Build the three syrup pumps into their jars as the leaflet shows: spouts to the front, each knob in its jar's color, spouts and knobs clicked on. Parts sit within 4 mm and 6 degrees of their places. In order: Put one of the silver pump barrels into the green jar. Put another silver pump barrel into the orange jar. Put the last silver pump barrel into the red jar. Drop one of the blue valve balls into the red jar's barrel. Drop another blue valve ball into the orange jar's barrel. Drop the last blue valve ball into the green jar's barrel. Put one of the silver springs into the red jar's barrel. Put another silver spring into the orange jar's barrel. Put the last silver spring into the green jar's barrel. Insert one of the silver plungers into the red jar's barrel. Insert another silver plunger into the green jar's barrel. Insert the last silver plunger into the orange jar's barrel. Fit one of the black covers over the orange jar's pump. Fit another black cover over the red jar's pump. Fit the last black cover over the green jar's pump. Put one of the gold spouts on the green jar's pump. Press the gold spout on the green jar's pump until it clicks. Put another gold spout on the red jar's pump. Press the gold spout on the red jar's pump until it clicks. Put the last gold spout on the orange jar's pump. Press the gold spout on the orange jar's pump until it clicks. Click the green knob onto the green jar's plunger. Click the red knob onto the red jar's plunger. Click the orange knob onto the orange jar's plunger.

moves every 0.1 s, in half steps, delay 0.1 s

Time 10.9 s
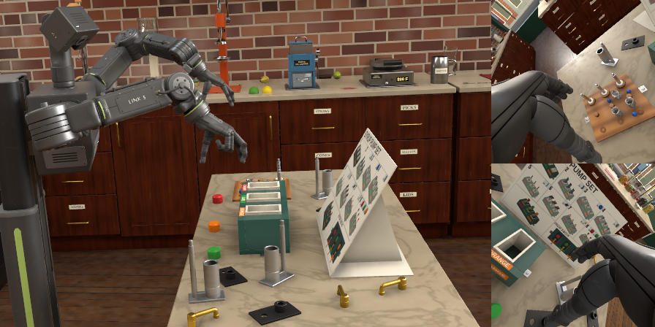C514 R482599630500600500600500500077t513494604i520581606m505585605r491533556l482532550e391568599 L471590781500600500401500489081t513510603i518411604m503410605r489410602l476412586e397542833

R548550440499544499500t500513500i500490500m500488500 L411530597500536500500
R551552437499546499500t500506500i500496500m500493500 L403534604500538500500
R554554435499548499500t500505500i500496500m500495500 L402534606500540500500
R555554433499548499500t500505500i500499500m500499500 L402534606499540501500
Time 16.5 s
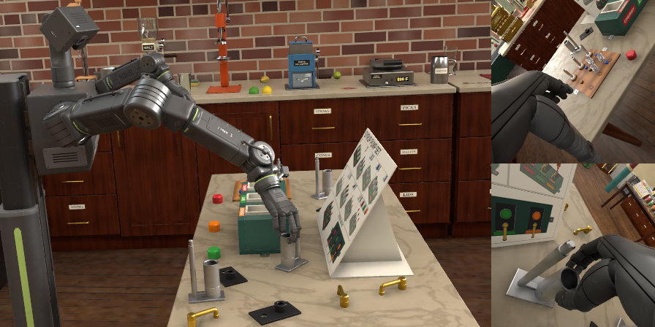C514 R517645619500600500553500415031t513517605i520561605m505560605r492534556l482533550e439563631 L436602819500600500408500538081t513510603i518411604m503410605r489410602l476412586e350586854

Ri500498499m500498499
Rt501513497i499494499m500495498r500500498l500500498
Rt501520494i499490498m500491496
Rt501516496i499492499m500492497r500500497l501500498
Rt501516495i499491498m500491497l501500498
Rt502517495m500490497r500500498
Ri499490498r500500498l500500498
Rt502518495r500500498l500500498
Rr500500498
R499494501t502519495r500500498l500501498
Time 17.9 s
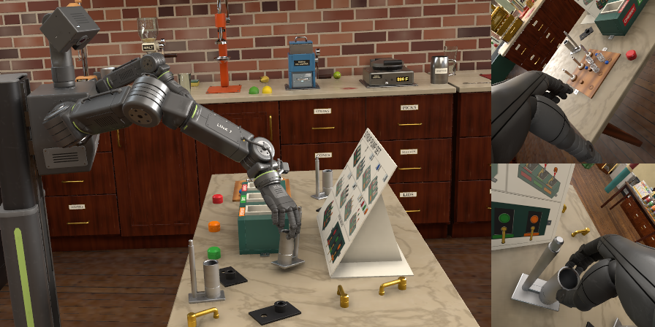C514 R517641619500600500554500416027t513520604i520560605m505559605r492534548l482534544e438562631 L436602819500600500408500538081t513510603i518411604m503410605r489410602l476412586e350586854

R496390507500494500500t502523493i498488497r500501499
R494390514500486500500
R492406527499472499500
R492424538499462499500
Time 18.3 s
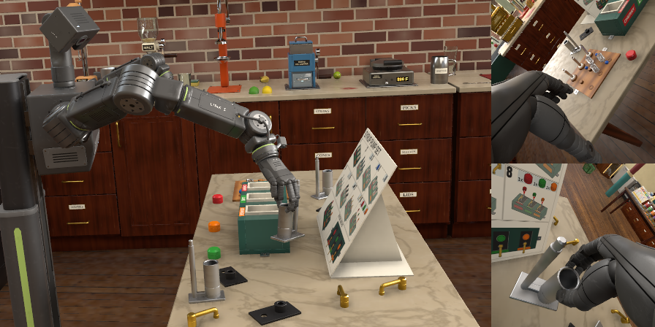C514 R517624620500600500557500418027t513520604i520560605m505558605r492535547l482535543e433554629 L436602819500600500408500538081t513510603i518411604m503410605r489410602l476412586e350586854

R491448545499454499500
R491464548500452497500r499501499
R491476551501450499500
R489484549501450499500
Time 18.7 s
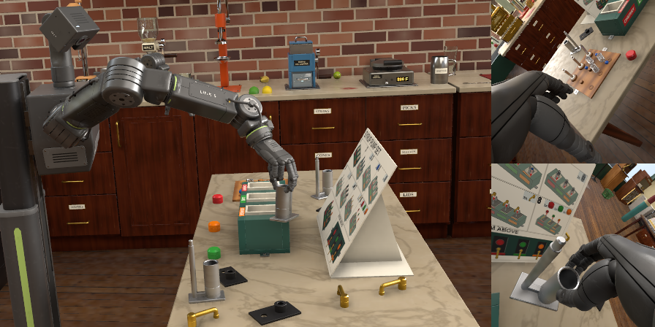C514 R516616627501600499576498435027t513520604i520560605m505558605r491536547l482535543e427550625 L436602819500600500408500538081t513510603i518411604m503410605r489410602l476412586e350586854

R489490549501450499500
R489492549500452497500
R489494549500452497500
R491494551500452497500
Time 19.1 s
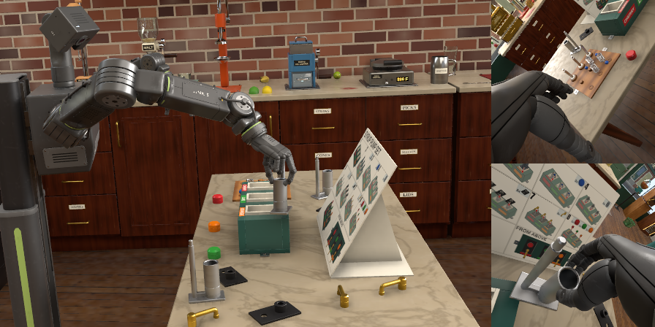C514 R515615637503600499593497462027t513520604i520560605m505558605r491536547l482535543e423550621 L436602819500600500408500538081t513510603i518411604m503410605r489410602l476412586e350586854

R489494549501450499500
R491494548501450499500
R491496548501450499500
R491496548503450497500
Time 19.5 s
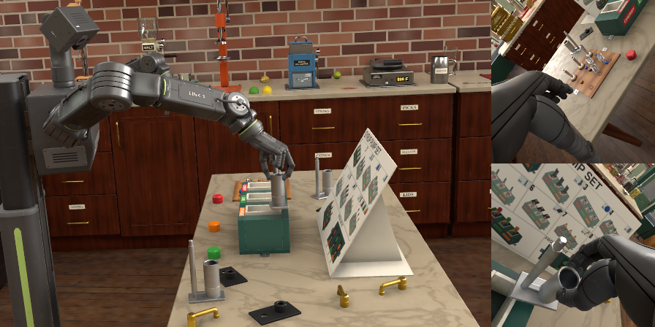C514 R514614644503600500599497487027t513520604i520560605m505558605r491536547l482535543e421551619 L436602819500600500408500538081t513510603i518411604m503410605r489410602l476412586e350586854

R489496549503450497500
R489496549503450497500
R489494549501450499500t501523492
R489494549501452499500
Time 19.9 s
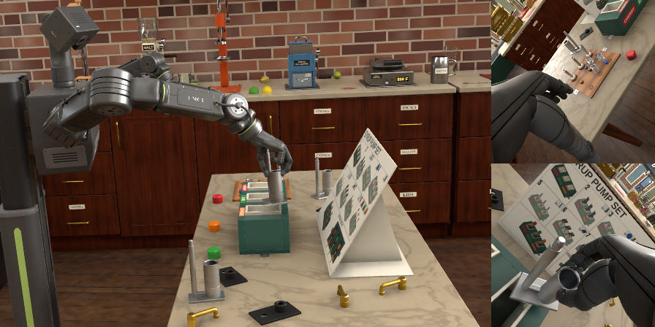C514 R513614652504600502599496515027t513520604i520560605m505558605r491536547l482535543e421553617 L436602819500600500408500538081t513510603i518411604m503410605r489410602l476412586e350586854

R491496548501452499500
R491496548501452499500
R491496548504450499500
R489494549504450499500
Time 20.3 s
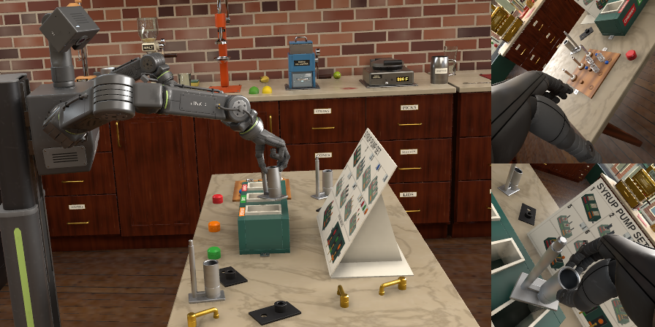C514 R511614660504600503591495542027t513520604i520560605m505558605r491536547l482535543e422557617 L436602819500600500408500538081t513510603i518411604m503410605r489410602l476412586e350586854

R489496549504450499500e522514512
R489496549503450500500e525508517
R491496548503450500500e528504523
R491496551501450499500e529508525
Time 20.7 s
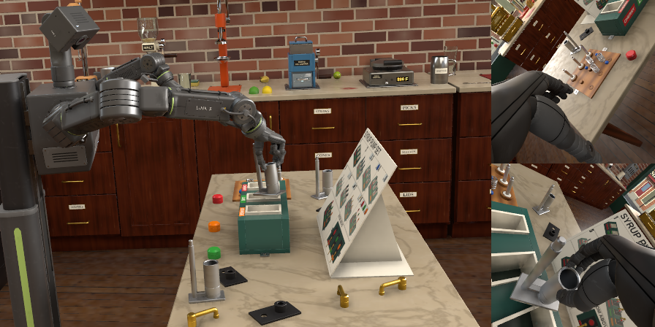C514 R510613670503600506573494569027t513520604i520560605m505558605r491536547l482535543e426559619 L436602819500600500408500538081t513510603i518411604m503410605r489410602l476412586e350586854

R492496549503450497500e531512526
R492496549501452499500
R491498548503452500500
R491502548503452500500
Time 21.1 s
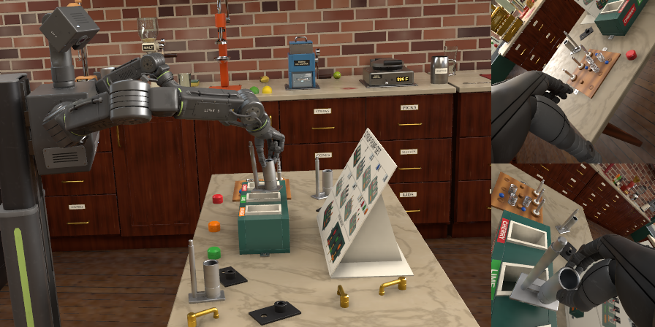C514 R509613678502600507551493586027t513520604i520560605m505558605r491536547l482535543e431561623 L436602819500600500408500538081t513510603i518411604m503410605r489410602l476412586e350586854

R491508542503458500500
R492514535503466500500e529512530
R494512523503478500500e519502523
hold
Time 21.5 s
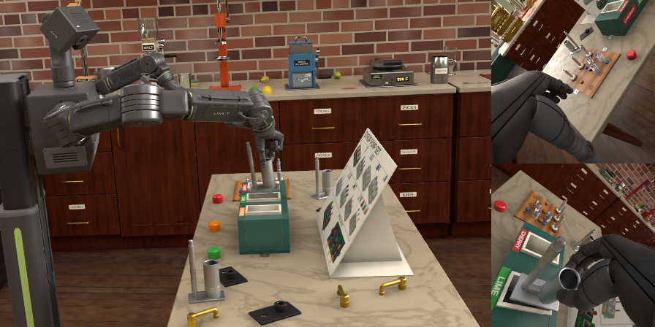C514 R508615684500600509532492594027t513520604i520560605m505558605r491536547l482535543e435564627 L436602819500600500408500538081t513510603i518411604m503410605r489410602l476412586e350586854

R496500501
hold
hold
hold
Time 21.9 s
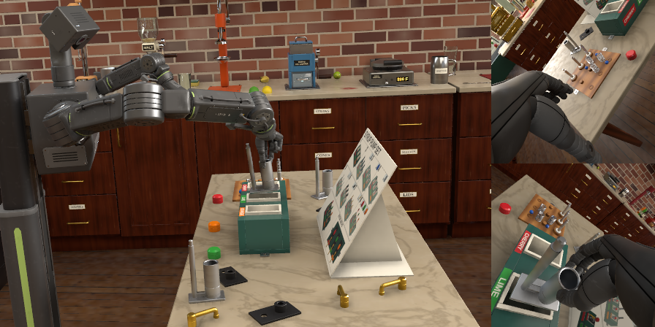C514 R508616685500600509529491595027t513520604i520560605m505558605r491536547l482535543e436563628 L436602819500600500408500538081t513510603i518411604m503410605r489410602l476412586e350586854

R499500499501500501500
R500504497504498504500
R500508494506496506500
R500510494507496504500
R499512496
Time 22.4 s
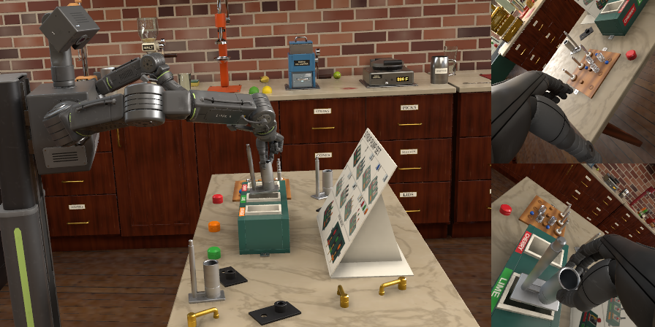C514 R508617684498599511529490595027t513520604i520560605m505558605r491536547l482535543e437564629 L436602819500600500408500538081t513510603i518411604m503410605r489410602l476412586e350586854

R497512497
R494508494e501494504
R490504493
R492504494499500501500
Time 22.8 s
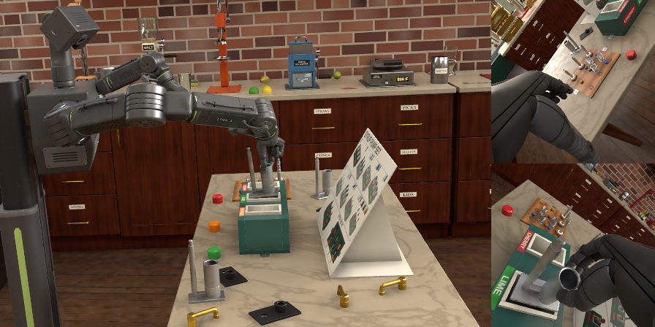C514 R508619684497599513528488595027t513520604i520560605m505558605r491536547l482535543e437563629 L436602819500600500408500538081t513510603i518411604m503410605r489410602l476412586e350586854

R496506499496500504500
R500508503494500506500
R504510504494500506500
R503508503496500504500
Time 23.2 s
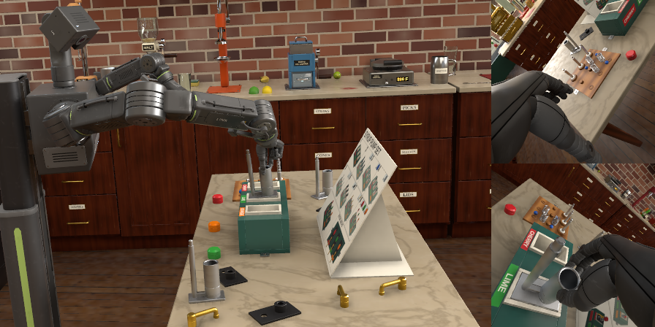C514 R508620683495599511528490596027t513520604i520560605m505558605r491536547l482535543e438563630 L436602819500600500408500538081t513510603i518411604m503410605r489410602l476412586e350586854

hold
R497500500
hold
hold
R499498499499500501500
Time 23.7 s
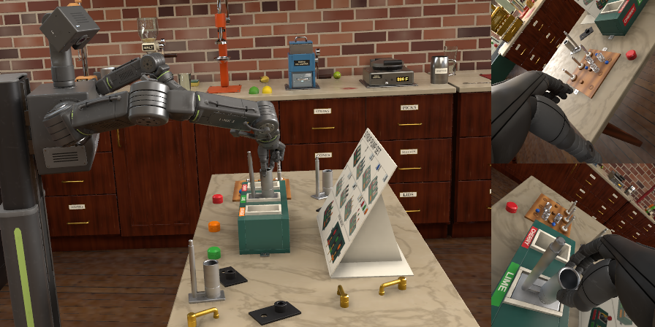C514 R508622684493599509528493596027t513520604i520560605m505558605r491536547l482535543e439563632 L436602819500600500408500538081t513510603i518411604m503410605r489410602l476412586e350586854

R501506501497500503500e510494519
R504516504493500504500e516490531
R506526506491500505500e521490539
R503532506491500505500e522492540
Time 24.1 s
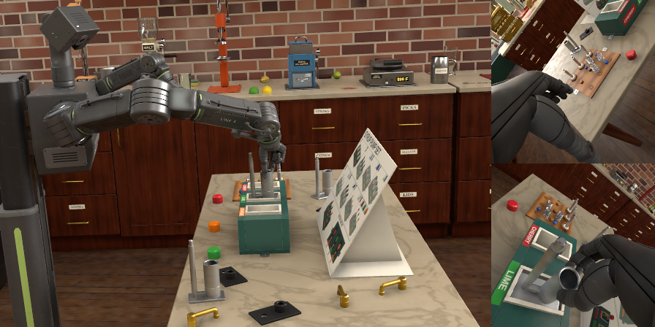C514 R509624684491599507528496596027t513520604i520560605m505558605r491536547l482535543e441562635 L436602819500600500408500538081t513510603i518411604m503410605r489410602l476412586e350586854

R499528504e516496529
R496518501
hold
hold
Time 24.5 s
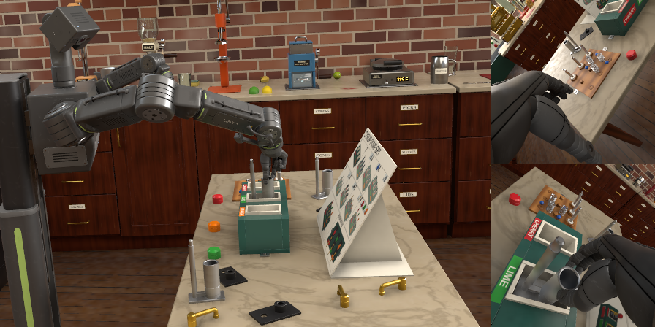C514 R509628685490599504528499596027t513520604i520560605m505559605r491536547l482535543e442562638 L436603819500600500408500538081t513510603i518411604m503410605r489410602l476412586e350586854

hold
hold
R499502499 L499504499e503506500
R499514499e503518506 L499516499e504520501
R499530499e503534506 L497532497e504534501
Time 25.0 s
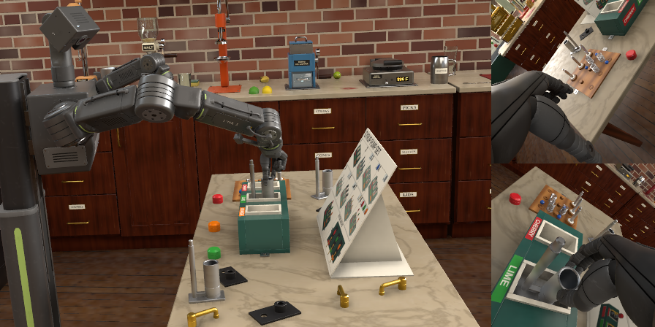C514 R509629685490599504528499596027t513520604i520560605m505559605r491536547l482535543e442562638 L436603819500600500408500538081t513510603i518411604m503410605r489410602l476412586e350586854

R497540500e503544506 L499540499e503542500
R497536500e503542503 L499536499e503538500
R497522500 L497522500
hold
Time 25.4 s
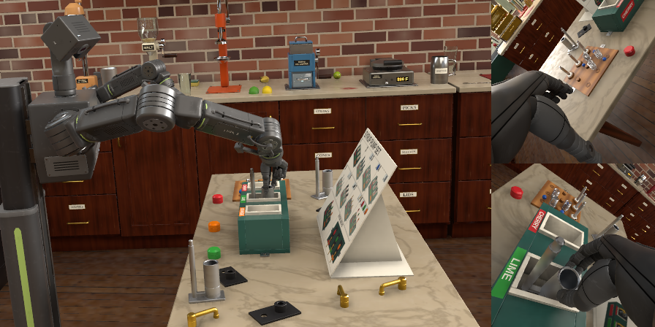C514 R509635685490599504528499596027t513520604i520560605m505558605r491536547l482535543e442569639 L437609819500600500408500538081t513510603i518411604m503410605r489410602l476412586e351593854

L496502499
hold
hold
Rt501517496i499490498m500492498
R499498499t500506499i500497499m500497499
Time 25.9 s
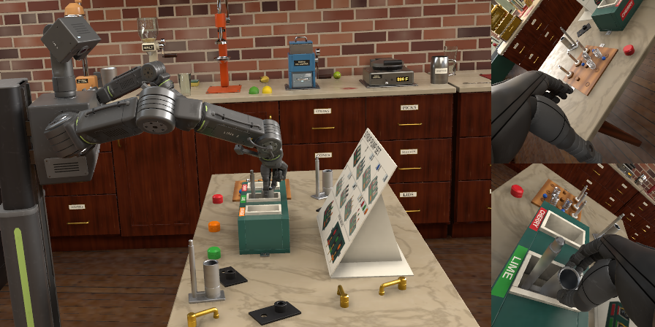C514 R509636685490599504528499596027t513520604i520560605m505558605r491536547l482535543e443569639 L436610819500600500408500538081t513510603i518411604m503410605r489410602l476412586e351594854

Rt500499500i500501500m500501500
Rt500499500i500502500
Rt500499500i500502500m500502500
Rt500496500i500503500m500504500r500499501l500500501
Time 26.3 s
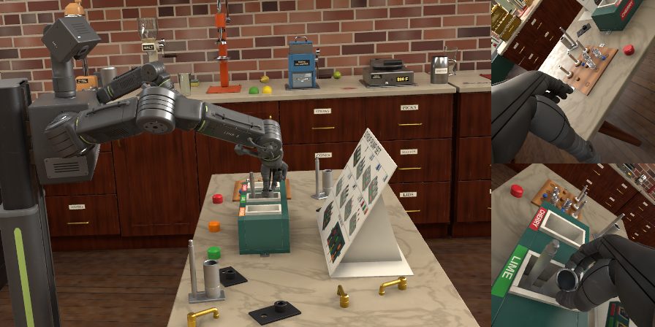C514 R509636685490599504528499596030t512518604i520561605m505559605r491536547l482535543e443569639 L436610819500600500408500538081t513510603i518411604m503410605r489410602l476412586e351594854

Rt500494500i500505500m500506500l500500502
Rt500495500i500503500r500500504l501498504
Ri500502500r500499503l501497504
Rr500499506l501498504
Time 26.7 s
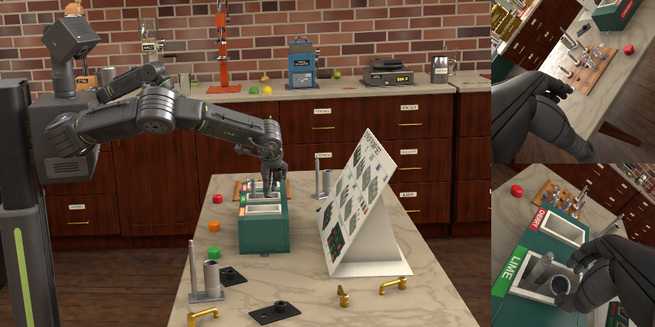C514 R509636685490599504528499596040t512513604i520566605m505565605r491535549l482535545e443569639 L436610819500600500408500538081t513510603i518411604m503410605r489410602l476412586e351594854

Rl500500503
Rr500500504
Rl500500501
hold
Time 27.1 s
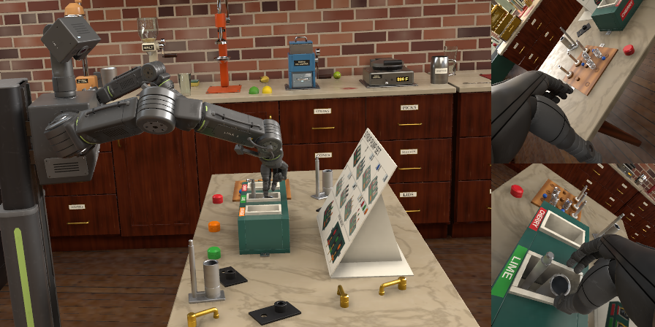C514 R509636685490599504528499596041t512512604i520566605m505566605r491534555l482533549e443569639 L436610819500600500408500538081t513510603i518411604m503410605r489410602l476412586e351594854

hold
R492482497499502499500 L499482499500502500500
R483464491499504499500e482488476 L500466500
R469440482497510497500e461476451 L500456500
R455422471497514494500e443464435 L499458499
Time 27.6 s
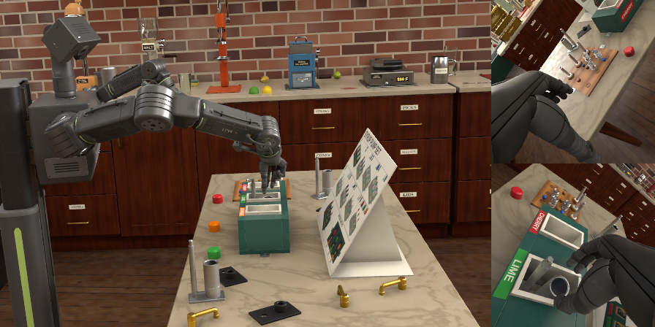C514 R508633684490599504530499596041t512512604i520566605m505566605r491534555l482533550e441567637 L437607820500600500408500539081t513510603i518411604m503410605r489410602l476412586e351593854

R444406465497518494500 L497470497
R436400462496520493500
R430400462496522493500 L497492500
R430400462496524493500e411466436
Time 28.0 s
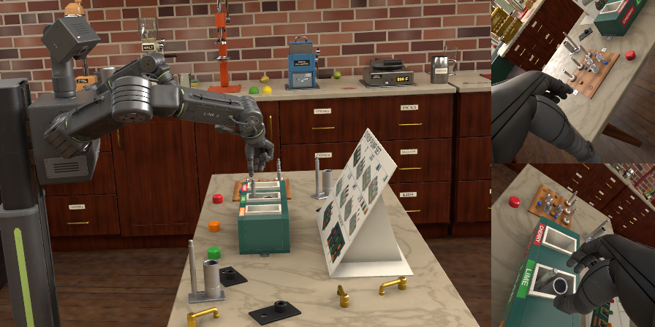C514 R499618679495600502539500592041t512512604i520566605m505566605r491534555l482533550e430560626 L436602819500600500408500539081t513510603i518411604m503410605r489410602l476412586e353590854

R433404462497522494500e415476443
R437412463496520496500
R450430471496516496500
R462448478496512499500
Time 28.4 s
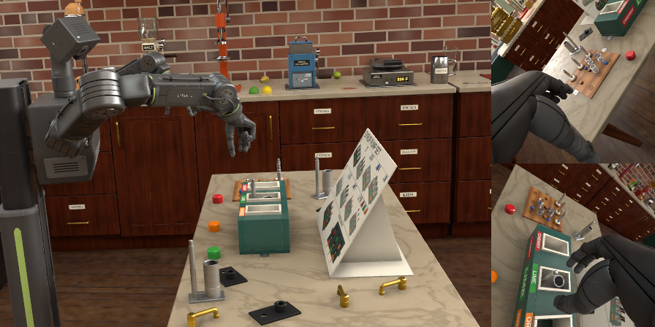C514 R489602673499600501551500586041t512512604i520566605m505566605r491534555l482533550e416555617 L436602819500600500408500539081t513510603i518411604m503410605r489410602l476412586e353590854

R478470488497508500500
hold
R494494497
hold
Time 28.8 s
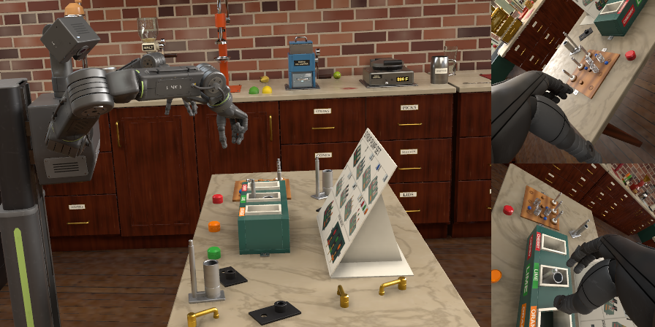C514 R485597671500600499555500584041t512512604i520566605m505566605r491534555l482533550e410553614 L436602819500600500408500539081t513510603i518411604m503410605r489410602l476412586e353590854

hold
hold
R497498497
R496498487499500499500
R489494469496500499500e482494495
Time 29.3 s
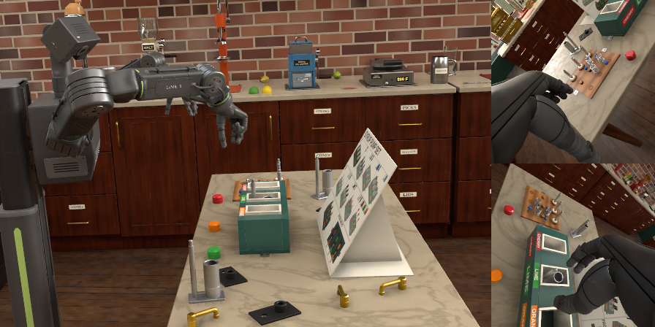C514 R485597670500600499555501584041t512512604i520566605m505566605r491534555l482533550e409553614 L437602819500600500408500539081t513510603i518411604m503410605r489410602l476412586e353590854

R481490443493502498500e465488489
R470486420490502498500e449484485
R459484400490502498500e434486480
R448486386492502500500e425492477
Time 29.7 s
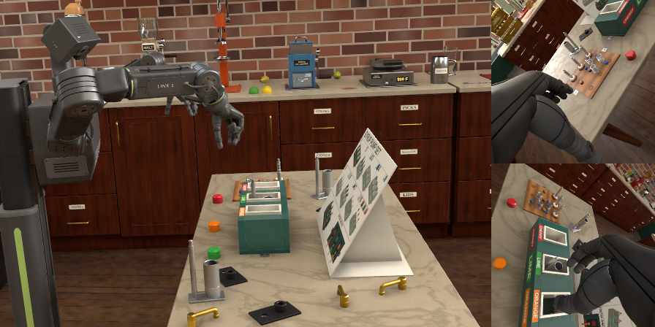C514 R482596661501600496555503583041t512512604i520566605m505566605r491534555l482533550e405552612 L437602819500600500408500539081t513510603i518411604m503410605r489410602l476412586e353590854

R437488380493500501500e416498476
R430494381497500503500e414506474
R427500393500498503500e418514476
R428508405506496503500e425522477
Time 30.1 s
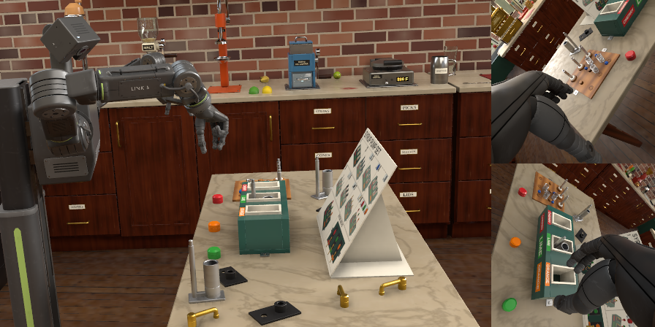C514 R472594642501600494556505583041t512512604i520566605m505566605r491534555l482533550e391552608 L436602819500600500408500539081t513510603i518411604m503410605r489410602l476412586e353590854

R432512424508494503500
R442514442508494503500
R455514460507494502500
R471510475504496501500
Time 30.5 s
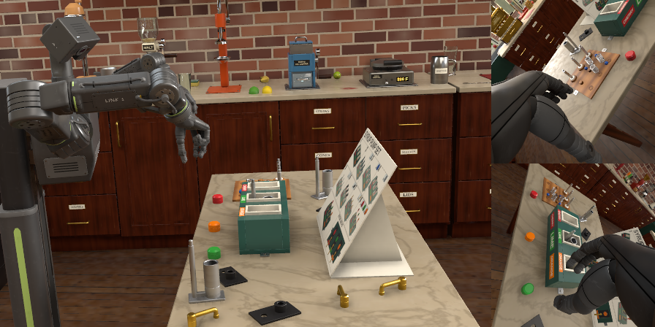C514 R462596630501600499553501585041t512512604i520566605m505566605r491534555l482533550e379557604 L436602819500600500408500539081t513510603i518411604m503410605r489410602l476412586e353590854

R482506487
hold
hold
hold
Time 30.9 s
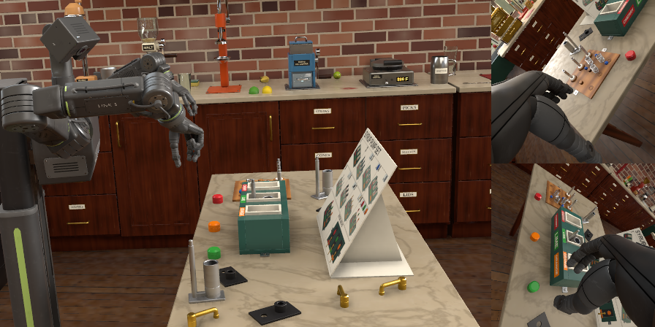C514 R459597627500600500552500585041t512512604i520566605m505566605r491534555l482533550e376558603 L437602819500600500408500539081t513510603i518411604m503410605r489410602l476412586e353590854

hold
B503499498
B512494492
B525487483
B537480474
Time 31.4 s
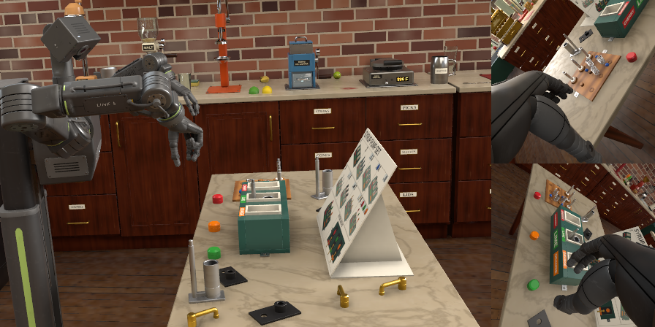C514 R459596625501600500553500585041t512512604i520566605m505566605r491534555l482533550e377558602 L440602818501600500409501541081t513510603i518411604m503410605r489410602l476412586e356590854

L513502493 B546475468
B550472465
B550473465
B545476468
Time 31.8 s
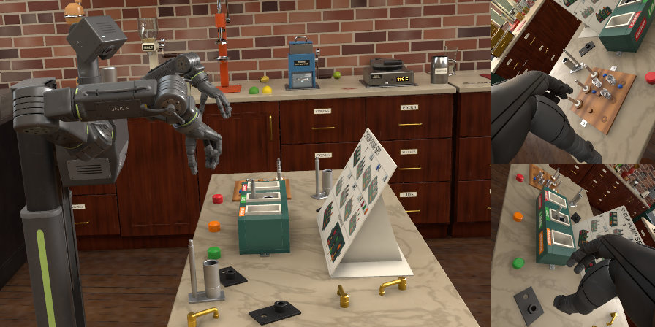C514 R472598607500600500561500579041t512512604i520566605m505566605r491534555l482533550e385558593 L471602800500600500413500549081t513510603i518411604m503410605r489410602l476412586e387590845

B536481475
B523488484
hold
hold
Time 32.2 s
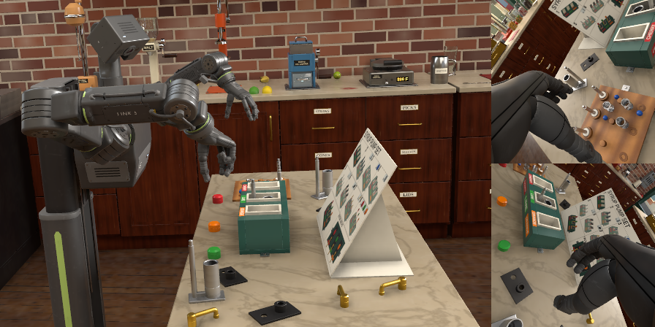C514 R479598594500600500566500575041t512512604i520566605m505566605r491534555l482533550e391558585 L490602786500600500416500555081t513510603i518411604m503410605r489410602l476412586e412590836

hold
hold
hold
hold
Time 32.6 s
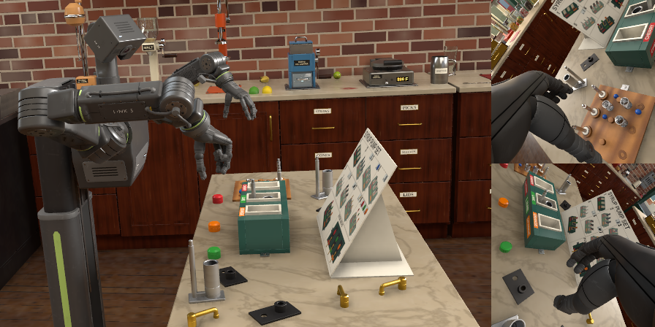C514 R477597595500600500566500575041t512512604i520566605m505566605r491534555l482533550e391558585 L488602788500600500416500554081t513510603i518411604m503410605r489410602l476412586e413590836

hold
R496496501
hold
hold
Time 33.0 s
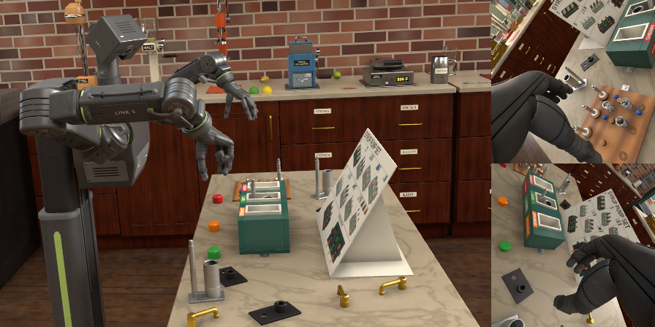C514 R478597595500600500566500575041t512512604i520566605m505566605r491534555l482533550e392558585 L489602788500600500416500555081t513510603i518411604m503410605r489410602l476412586e413590836

hold
hold
hold
R493516493500498500500t500498500i500503500m500503500
R492538483500494500500
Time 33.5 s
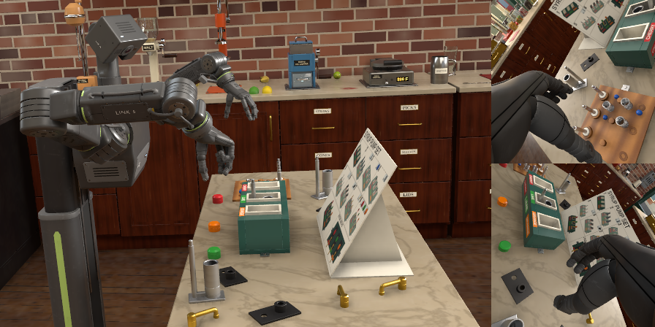C514 R478597595500600500566500575041t512512604i520566605m505566605r491534555l482533550e392558585 L489602788500600500416500555081t513510603i518411604m503410605r489410602l476412586e413590836

R488570470500490500500
R485594459500486500500
R481606452500484500500e506534486
R481608452500484500500e510532487
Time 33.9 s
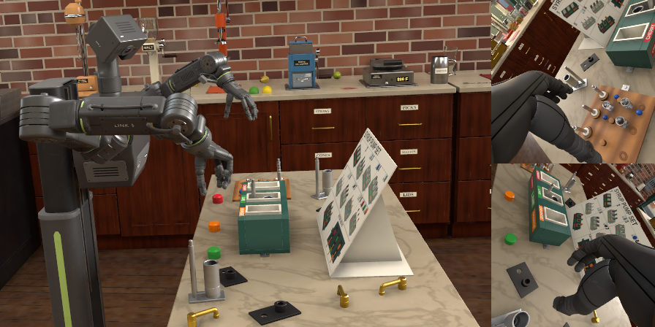C514 R476609589500600500562500579046t512510604i520569605m505569605r491534555l482533550e392564583 L489602788500600500416500555081t513510603i518411604m503410605r489410602l476412586e413590836

R484590460500488500500
R486566471497490500500
R490536484
R494516494
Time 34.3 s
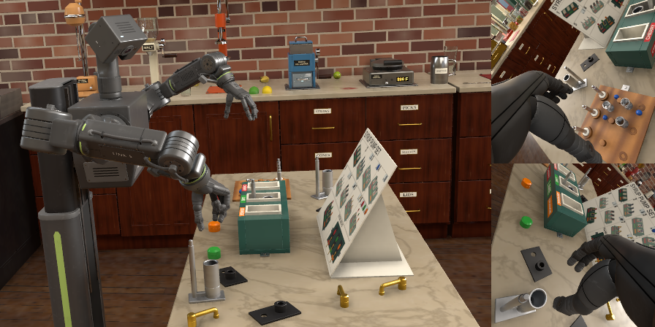C514 R474623583500600501556499583046t512510604i520569605m505569605r491534555l482533550e393567581 L489602787500600500416500555081t513510603i518411604m503410605r489410602l476412586e413590836

R496504499500500500500
hold
hold
hold
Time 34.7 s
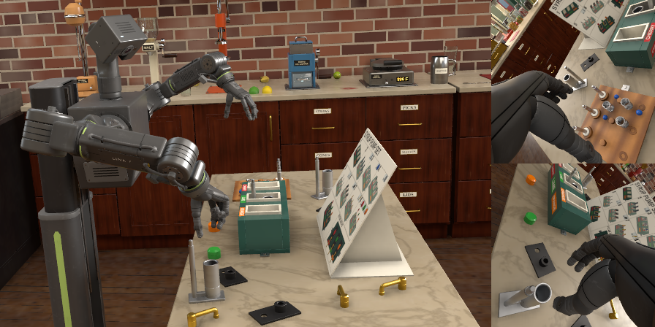C514 R474625582500600500555500583046t512510604i520569605m505569605r491534555l482533550e394568581 L489602788500600500416500555081t513510603i518411604m503410605r489410602l476412586e413590836

R500514500
R500532500500498500500
R500554500
R499568501
